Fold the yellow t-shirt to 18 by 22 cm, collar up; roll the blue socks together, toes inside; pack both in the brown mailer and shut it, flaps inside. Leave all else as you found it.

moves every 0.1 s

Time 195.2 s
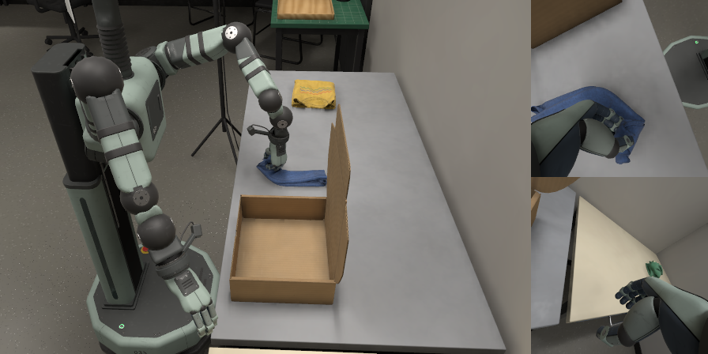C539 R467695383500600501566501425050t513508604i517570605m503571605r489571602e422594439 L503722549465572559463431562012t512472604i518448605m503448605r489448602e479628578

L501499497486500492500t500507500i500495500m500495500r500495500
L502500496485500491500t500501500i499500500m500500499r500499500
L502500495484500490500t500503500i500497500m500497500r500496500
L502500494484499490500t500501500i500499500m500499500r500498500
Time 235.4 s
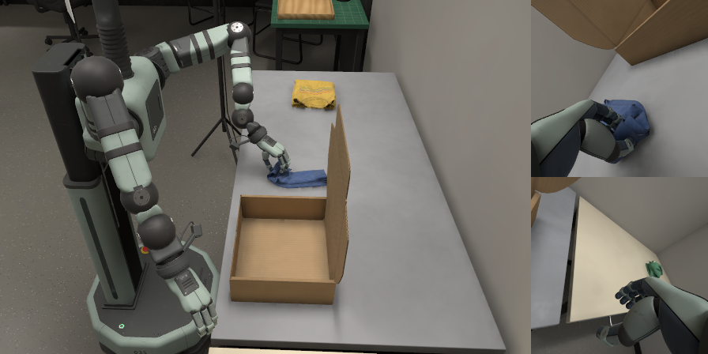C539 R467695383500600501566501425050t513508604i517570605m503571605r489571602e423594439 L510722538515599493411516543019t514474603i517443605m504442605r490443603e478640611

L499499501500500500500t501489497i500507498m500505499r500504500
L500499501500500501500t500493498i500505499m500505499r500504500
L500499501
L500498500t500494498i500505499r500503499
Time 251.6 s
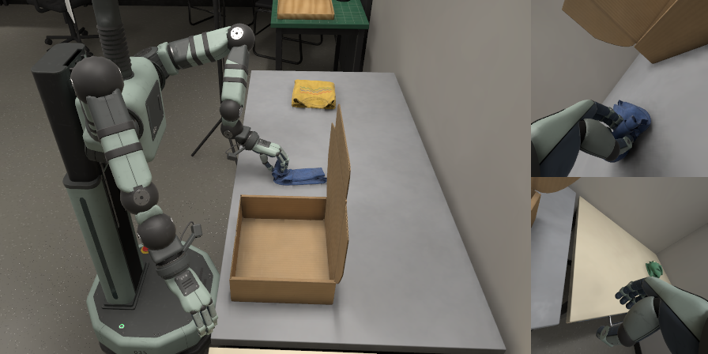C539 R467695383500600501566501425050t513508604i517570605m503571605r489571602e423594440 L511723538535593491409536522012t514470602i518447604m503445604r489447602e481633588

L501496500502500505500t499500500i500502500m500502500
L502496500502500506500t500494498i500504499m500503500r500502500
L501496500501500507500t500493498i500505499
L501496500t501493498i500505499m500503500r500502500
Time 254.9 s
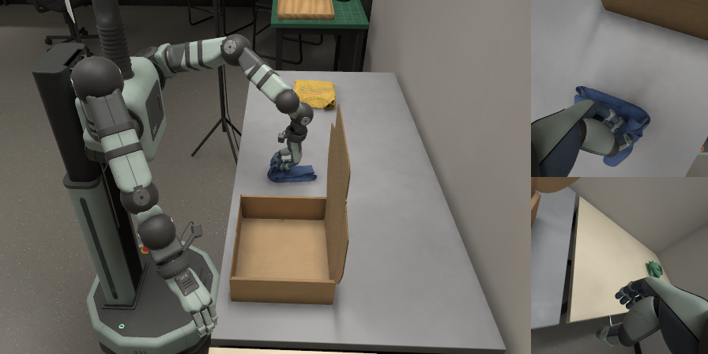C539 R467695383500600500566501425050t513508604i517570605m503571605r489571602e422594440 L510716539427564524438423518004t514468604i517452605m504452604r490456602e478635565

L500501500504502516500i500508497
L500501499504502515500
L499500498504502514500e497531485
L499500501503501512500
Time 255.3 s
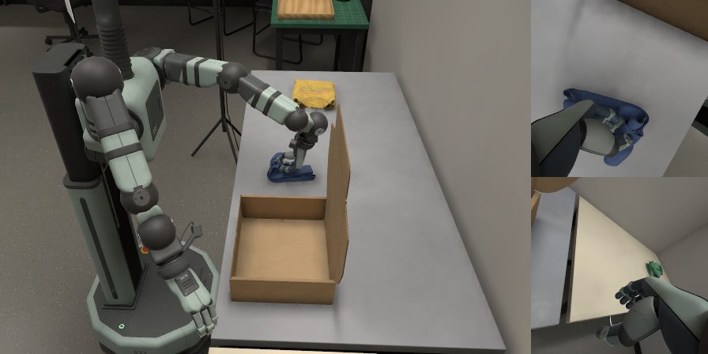C539 R467695383500600501566501425050t513508604i517570605m503571605r489571602e422594440 L511717538416545530458411514004t514469604i518452605m504452604r490456602e476649553

Re502501499 L499502503503500508500e502524503
L501505501
L503505500500500500500
L504504500498499497500e501503504
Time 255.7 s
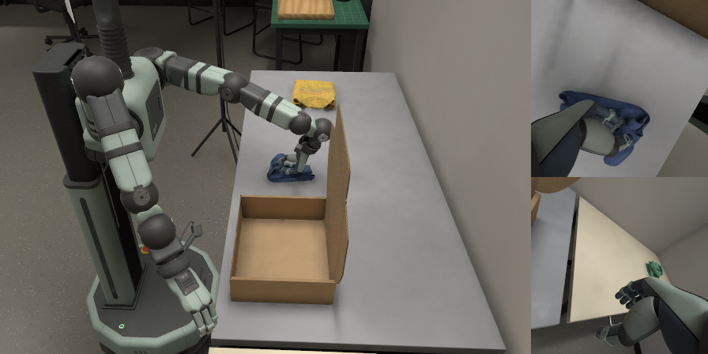C539 R467695383500600500566501425050t513508604i517570605m503571605r489571602e423594440 L512718538413538531464407512004t514469604i518452605m504452604r490456602e477658553

L504503500498499494500e502491503
L504501500497499493500
L504501499497499493500
L503501500497498491500
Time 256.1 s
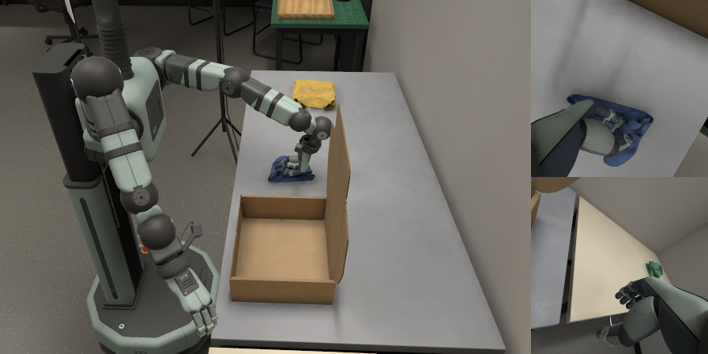C539 R467695383500600501566501425050t513508604i517570605m503571605r489571602e422594440 L515720537416547529456412515004t514469604i518452605m504452604r490456602e477653554

L502500500496498490500
L500499501497499493500
hold
hold
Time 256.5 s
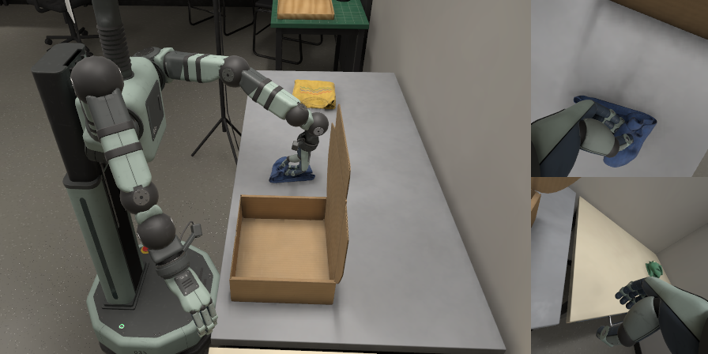C539 R467695383500600500566501425050t513508604i517570605m503571605r489571602e422594440 L515720537421556525447417517004t514469604i518452605m504452604r490456602e477645557

hold
hold
L499499501498499494500t500489496i500506498
L499498502497498487500t500490497
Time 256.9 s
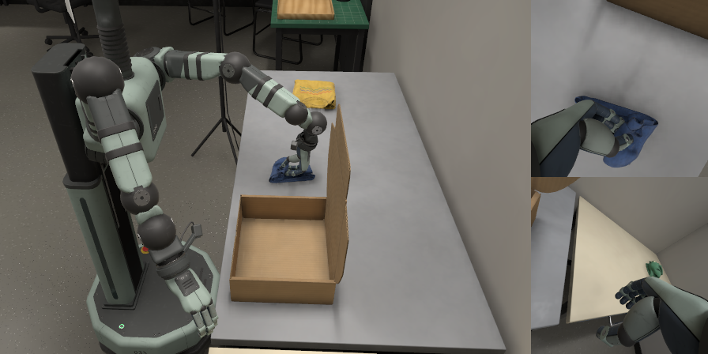C539 R467695383500600501566501425050t513508604i517570605m503571605r489571602e422594440 L516720537424561523442421518004t514469604i518452605m504452605r490456602e478643558

L499496502496498484500t500493498i500504499m500501500r500499500
L498497501496499485500t499499500i499500500m500499501r500495500
L499497500496499485500t499503500i499498500m500497500r500493500
L499498500495498485500t499503501
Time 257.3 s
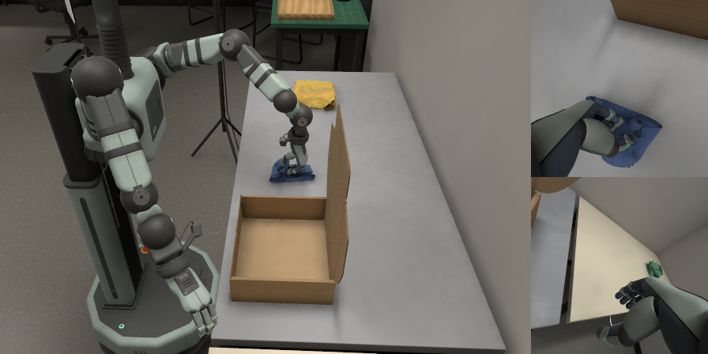C539 R467695383500600501566501425050t513508604i517570605m503571605r489571602e422594440 L516720537440578518425437521008t513471604i517450605m504450605r490451602e477630568

L499498500495498484500t499504501i500498500m500497500r500496500
L499498501495499484500t499503500
L499498501495499484500t499504500i500498500m500498500r500497500
L499499500496499483500t500501500i500499500m500499500r500499500
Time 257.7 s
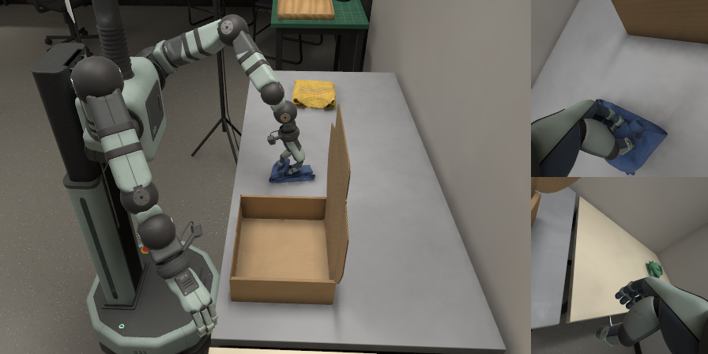C539 R467695383500600501566501425050t513508604i517570605m503571605r489571602e423594440 L517720536457590511413456523014t512474605i517448605m504448605r490448602e476623577

L499500501496500483500t500502500i500498500m500498500r500497500e498493514
L499500501495500483500t501500500
L500500501495500482500t500502500i500497500m500497500r500497500
L500499501496500483500t501500500i500499500m500499500r500499500
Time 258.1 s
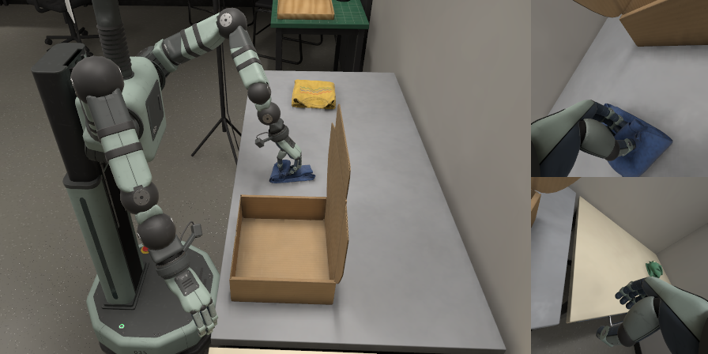C539 R467695383500600501566501425050t513508604i517570605m503571605r489571602e423594440 L517720536482598505405481525017t512476605i517446605m504446605r490445602e475620582

L499499501496500485500t500503500i500497500m500497500r500497500
L499499500496500488500t500502500i500499500m500499500r500499500
L499499501497500489500t500505499i500496500m500497500r500496500
L499499501498500489500t501502499i500499500m500499500r500499500
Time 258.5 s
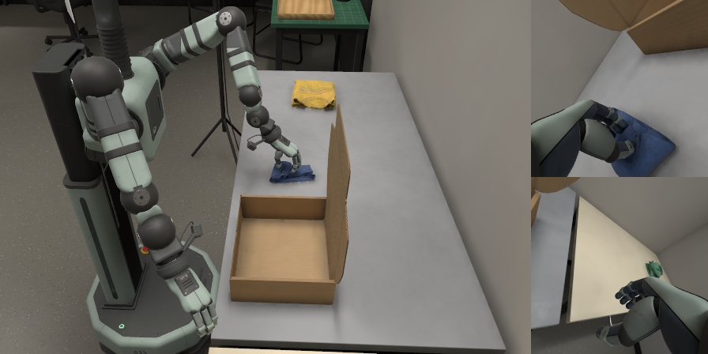C539 R467695383500600501566501425050t513508604i517570605m503571605r489571602e423594440 L518720536504600499403504526024t512479604i517443605m504443605r490442602e475619583

L499499501497500489500t501505499i500496500m500496500r500496500
L499498501497500490500t501505500
L499495501498500493500
L499492501499500495500
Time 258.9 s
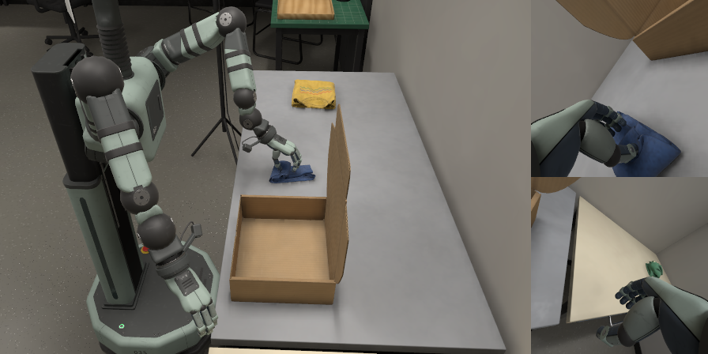C539 R467695383500600501566501425050t513508604i517570605m503571605r489571602e423594440 L519719536515599496405516525031t513484604i517440605m504440605r490439602e475619583

L499489501499500496500t500501500
L498489501499500496500t500499500i500499500m500499500
L493492502499500495500
L489495503498500494500r500499500
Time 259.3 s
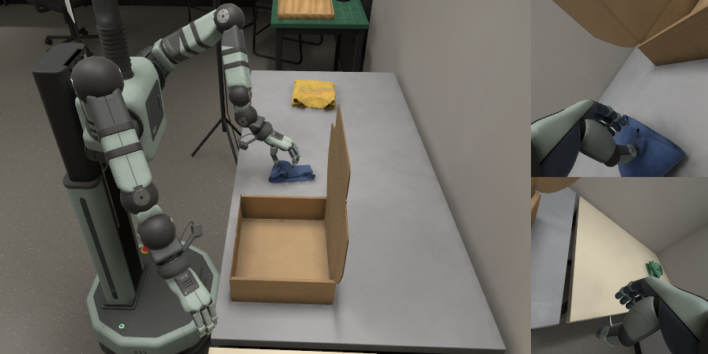C539 R467695383500600501566501425050t513508604i517570605m503571605r489571602e423594440 L517715536523597494406524525032t513484604i518439605m504439605r489439602e473617583

L487496504498500494500
L486496505499500494500i500499500m500499500r500499500
L486496504499500493500
L488496503498500494500
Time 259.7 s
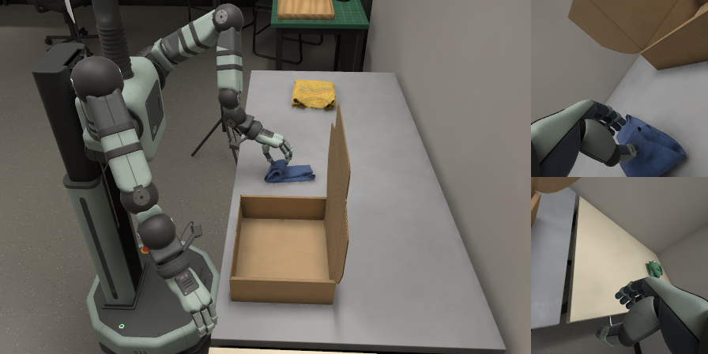C539 R467695383500600501566501425050t513508604i517570605m503571605r489571602e423594440 L512713537532594492409533524033t513483604i518438605m504438605r489438602e473616580

L492497502499500497500
hold
L499500502500500499500
L499500501
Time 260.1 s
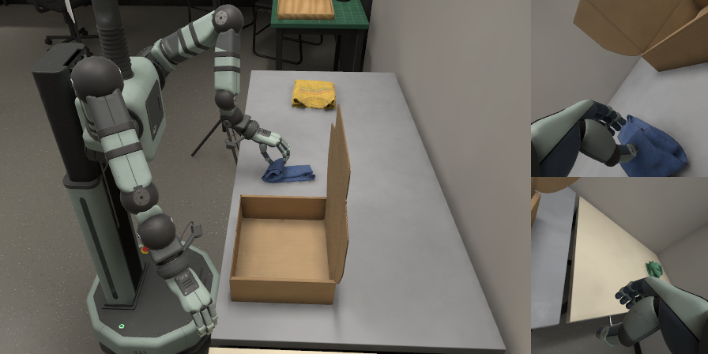C539 R467695383500600501566501425050t513508604i517570605m503571605r489571602e423594440 L511713538534593491410536524033t513483604i518438605m504438605r489438602e473616578

hold
hold
hold
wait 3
L494501501t499501501i500499500m500499500r500498500
